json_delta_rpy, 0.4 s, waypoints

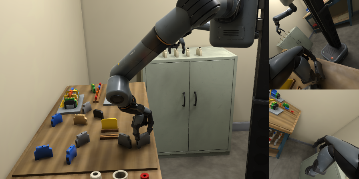R 418 -481 171, 0 -1 -100, 100 0 0, 47, tips 16 3 123, 27 89 125, 6 44 75, -13 40 67. L 308 438 58, 1 0 -100, 26 97 0, 24, tips 15 -16 123, 26 -70 125, 6 -44 69, -13 -41 61. Base. Camera -36 1286 546, 38 -87 -33, -92 -38 -5

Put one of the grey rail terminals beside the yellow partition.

{"right": {"position": {"x": 0.0, "y": -0.2, "z": -0.1}, "thumb": {"thumb_x": -0.1, "thumb_y": 0.4, "thumb_z": 0.0}, "index": {"index_x": 0.1, "index_y": -0.2, "index_z": 0.0}, "middle": {"middle_x": 0.0, "middle_y": 0.0, "middle_z": 0.1}, "ring": {"ring_x": -0.2, "ring_y": 0.0, "ring_z": 0.1}}, "left": {"position": {"x": 11.7, "y": -16.0, "z": 53.7}, "rotation": {"roll": 0.0, "pitch": 0.0, "yaw": 4.8}, "grip": 0.10, "thumb": {"thumb_x": 4.1, "thumb_y": -21.3, "thumb_z": -3.7}, "index": {"index_x": -1.0, "index_y": 20.0, "index_z": -6.0}, "middle": {"middle_x": 0.0, "middle_y": 0.0, "middle_z": -3.0}, "ring": {"ring_x": 0.0, "ring_y": -1.0, "ring_z": -3.0}}}
